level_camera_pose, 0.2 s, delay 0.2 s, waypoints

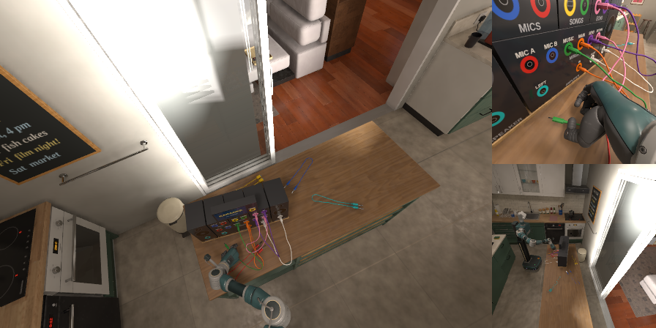R -287 1307 256, -29 84 46, 81 -4 59, 13, tips 17 27 106, 17 67 108, 6 43 74, -10 40 66, -21 39 59. Base. Camera 2213, -12 84 53, 99 14 0
R428827314471584546581496559013t500500500i500500500m500500500r500500500l500500500 B500500500

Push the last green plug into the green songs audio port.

R428833314465583544577499564013t499500500i500501499m500500499r500501499l499500499
